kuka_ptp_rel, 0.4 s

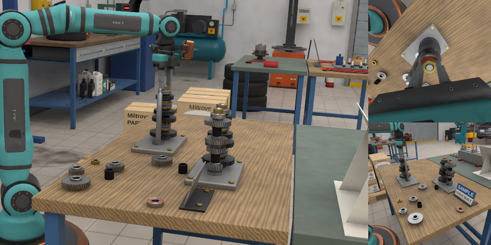R joints -33 -6 98 0 87 60, 509 294 233, 0 0 -100, 45 89 0, 31. Base. Camera 983 -1557 536, -20 95 -23, 97 22 5

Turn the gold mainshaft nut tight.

PTP_REL {A1 -0.04, A2 0.03, A3 -0.01, A4 -0.09, A5 -0.06, A6 46.71}
GRIP(19.3)
